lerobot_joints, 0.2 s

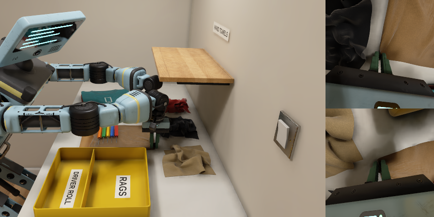R joints 126 8 -91 46 93 -91 -52, 675 -103 14, -2 1 -100, -100 0 2, 10. L joints 126 7 -89 46 90 -92 -52, 672 97 14, -2 0 -100, -100 1 2, 8. Torso joints 275. Base. Camera 562 -1191 661, 12 91 -40, 99 -11 5
{"right_j1.pos": 126.4, "right_j2.pos": 8.5, "right_j3.pos": -90.6, "right_j4.pos": 46.4, "right_j5.pos": 92.6, "right_j6.pos": -90.9, "right_j7.pos": -52.1, "right_grip.pos": 9, "left_j1.pos": 125.8, "left_j2.pos": 7.4, "left_j3.pos": -89.2, "left_j4.pos": 46.4, "left_j5.pos": 90.4, "left_j6.pos": -92.3, "left_j7.pos": -51.5, "left_grip.pos": 7, "t1.pos": 275.2, "forward.pos": 0.0, "left.pos": 0.0, "turn_left.pos": 0.0}

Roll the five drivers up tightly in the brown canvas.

{"right_j1.pos": 126.2, "right_j2.pos": 8.8, "right_j3.pos": -90.7, "right_j4.pos": 47.1, "right_j5.pos": 92.5, "right_j6.pos": -90.7, "right_j7.pos": -51.7, "right_grip.pos": 6, "left_j1.pos": 125.6, "left_j2.pos": 7.9, "left_j3.pos": -89.2, "left_j4.pos": 47.4, "left_j5.pos": 90.3, "left_j6.pos": -92.0, "left_j7.pos": -51.0, "left_grip.pos": 4, "t1.pos": 275.0, "forward.pos": -0.2, "left.pos": 0.0, "turn_left.pos": 0.0}
